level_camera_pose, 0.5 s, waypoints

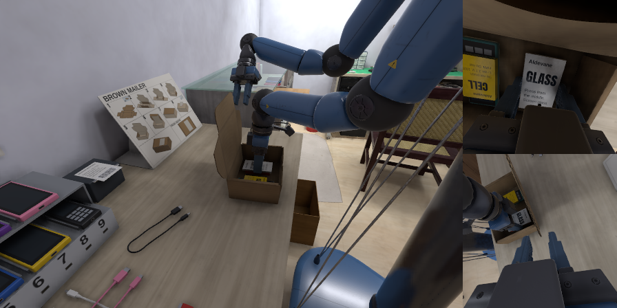R 27 238 786, -18 80 -57, -89 11 44, 30. L 82 418 633, -5 100 1, 22 0 98, 58. Base. Camera 1266, -2 51 86, 100 3 0
R507559447482580443411511544030 L521604408495600501522500598058 B500500500

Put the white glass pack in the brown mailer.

R505559446483580442410510541030 L520606408495600501522500598052
